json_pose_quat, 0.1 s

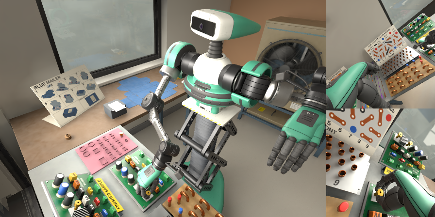R 524 100 56, 0 1 -100, 97 -24 0, 8, tips 13 36 123, 26 57 125, 6 62 125, -10 40 59, -21 39 53. L 295 420 394, 0 -1 -100, -100 0 0, 96, tips 15 12 123, 21 -106 124, 4 -106 125, -13 -107 122, -28 -104 102. Base. Camera 775 449 783, -56 -60 -57, -73 69 0
{"right": {"position": [0.524, 0.100, 0.056], "rotation": [0.005, -0.787, -0.617, -0.003], "gripper": 0.008, "thumb": [0.013, 0.036, 0.123], "index": [0.026, 0.057, 0.125], "middle": [0.006, 0.062, 0.125], "ring": [-0.010, 0.040, 0.059], "little": [-0.021, 0.039, 0.053]}, "left": {"position": [0.295, 0.420, 0.394], "rotation": [0.002, 0.708, -0.706, 0.002], "gripper": 0.096, "thumb": [0.015, 0.012, 0.123], "index": [0.021, -0.106, 0.124], "middle": [0.004, -0.106, 0.125], "ring": [-0.013, -0.107, 0.122], "little": [-0.028, -0.104, 0.102]}, "base": [0.000, 0.000, 0.000]}

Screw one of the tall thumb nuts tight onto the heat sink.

{"right": {"position": [0.525, 0.100, 0.055], "rotation": [0.002, -0.825, -0.565, -0.003], "gripper": 0.000, "thumb": [0.019, 0.057, 0.114], "index": [0.021, 0.048, 0.121], "middle": [0.006, 0.050, 0.120], "ring": [-0.010, 0.041, 0.057], "little": [-0.021, 0.040, 0.051]}, "left": {"position": [0.297, 0.420, 0.394], "rotation": [0.003, 0.708, -0.706, 0.002]}}
